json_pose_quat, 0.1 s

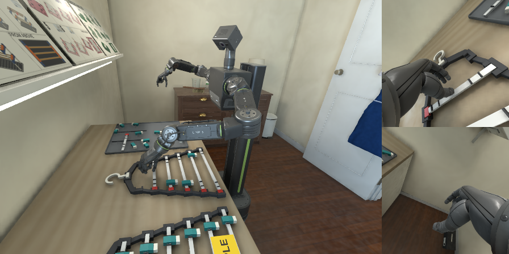R 440 -402 223, 0 0 -100, 96 -26 0, 36, tips 13 6 105, 12 72 106, 5 36 62, -8 34 56, -18 33 50. L 539 426 34, 0 0 -100, -100 -5 0, 19, tips 13 -24 105, 20 -55 106, 6 -55 105, -8 -34 55, -18 -33 50. Base. Camera 500 1042 523, -19 -89 -42, -98 20 4
{"right": {"position": [0.440, -0.402, 0.223], "rotation": [0.000, -0.795, -0.607, -0.002], "gripper": 0.036, "thumb": [0.013, 0.006, 0.105], "index": [0.012, 0.072, 0.106], "middle": [0.005, 0.036, 0.062], "ring": [-0.008, 0.034, 0.056], "little": [-0.018, 0.033, 0.050]}, "left": {"position": [0.539, 0.426, 0.034], "rotation": [0.001, -0.724, 0.689, 0.001], "gripper": 0.019, "thumb": [0.013, -0.024, 0.105], "index": [0.020, -0.055, 0.106], "middle": [0.006, -0.055, 0.105], "ring": [-0.008, -0.034, 0.055], "little": [-0.018, -0.033, 0.050]}, "base": [0.000, 0.000, 0.000]}

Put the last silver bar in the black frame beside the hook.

{"right": {"position": [0.441, -0.402, 0.223], "rotation": [0.000, -0.795, -0.607, -0.001], "little": [-0.018, 0.033, 0.049]}, "left": {"position": [0.540, 0.425, 0.037], "middle": [0.006, -0.056, 0.105], "little": [-0.017, -0.033, 0.049]}}
